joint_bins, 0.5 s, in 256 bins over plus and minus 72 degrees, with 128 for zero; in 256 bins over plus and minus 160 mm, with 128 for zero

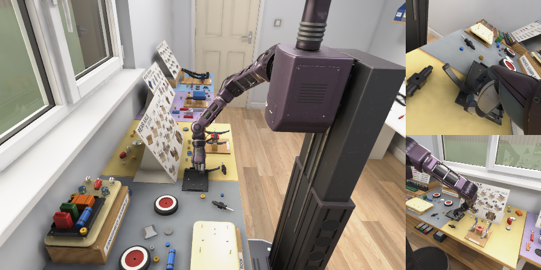R joints 32 55 -81 80 115 -42 -88, 311 -220 16, -17 2 -99, 10 100 0, 9, tips 14 24 91, 15 55 92, 5 36 62, -8 34 56, -18 33 50. Torso joints 783. Base. Camera 320 678 734, 0 -86 -50, -100 -2 3

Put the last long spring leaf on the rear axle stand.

127 127 129 126 129 128 126 6 128 132 128 128 124 128 128 128 128 128 128 128 128 128 128 128 128 128 128
